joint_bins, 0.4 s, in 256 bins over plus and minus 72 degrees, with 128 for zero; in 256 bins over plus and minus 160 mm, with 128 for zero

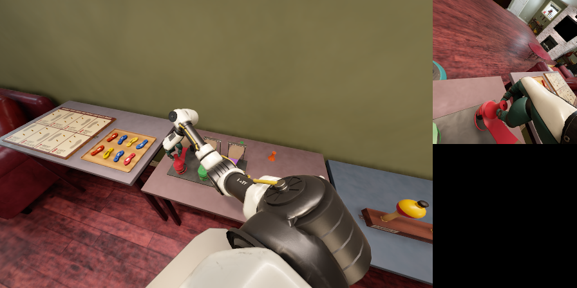R joints 37 15 75 49 -100 -68, 543 -241 162, 0 0 -100, 27 96 0, 6, tips 17 31 124, 17 59 126, 6 45 63, -10 43 56, -22 42 51. Torso joints 434. Base. Head -44 46. Camera 51 -60 758, 49 -48 -73, -69 -72 0

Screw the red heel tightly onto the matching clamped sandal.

127 128 126 127 130 126 0 128 128 128 128 128 128 128 128 128 128 128 128 128 128 128 128 128 128 128 128 128
